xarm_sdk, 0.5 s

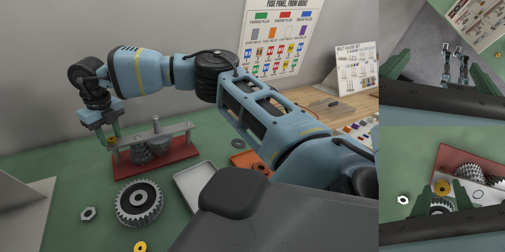R 610 -271 135, 1 -1 -100, 1 -100 1, 39. L 425 261 398, 0 0 -100, 0 -100 0, 110. Base. Head -54 36. Camera 155 -71 493, 48 -65 -58, -81 -59 0
right.set_servo_cartesian([609.9, -271.2, 135.4, 179.5, -0.7, 0.5])
right.set_gripper_position(301)
left.set_servo_cartesian([425.3, 260.6, 398.3, -180.0, 0.0, 0.0])
left.set_gripper_position(850)
base.move(0.0, 0.0, 0.0)
head.move(-53.7, 35.7)

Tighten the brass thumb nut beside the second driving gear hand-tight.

right.set_servo_cartesian([609.6, -271.0, 135.4, 179.5, -0.7, -2.7])
right.set_gripper_position(0)
left.set_servo_cartesian([425.3, 260.7, 398.4, -180.0, 0.0, 0.0])
base.move(-0.1, -0.1, 0.0)
head.move(-53.6, 35.7)
